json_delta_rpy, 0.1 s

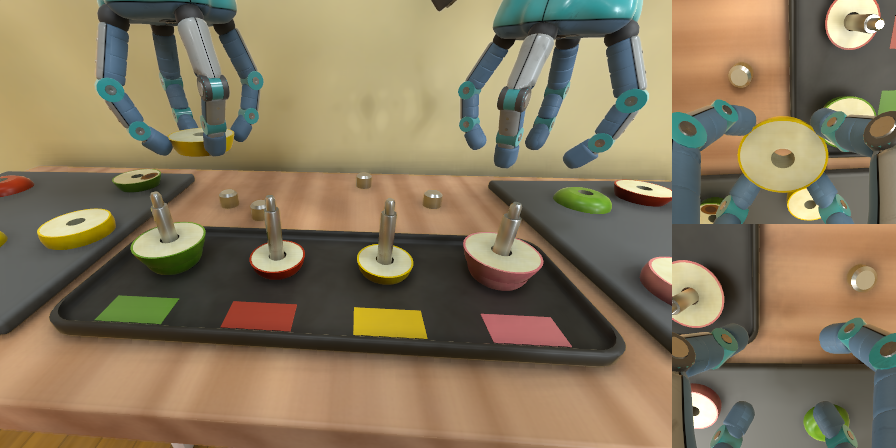R 408 -168 90, -2 0 -100, 67 -74 -1, 60, tips 0 -37 124, 36 0 123, 0 36 123, -37 0 123. L 417 100 99, 0 -1 -100, -79 -61 1, 47, tips 0 30 123, 31 0 123, 0 -30 123, -29 0 123. Base. Head -2 30. Camera 168 -3 154, 86 -3 -50, -3 -100 0

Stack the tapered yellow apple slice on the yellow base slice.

{"right": {"position": {"x": 5.6, "y": -21.4, "z": -3.7}, "rotation": {"roll": -0.3, "pitch": 0.2, "yaw": -0.4}}, "left": {"position": {"x": -8.0, "y": -15.1, "z": 0.8}, "rotation": {"roll": 0.1, "pitch": 0.0, "yaw": -0.2}, "grip": 0.25}}
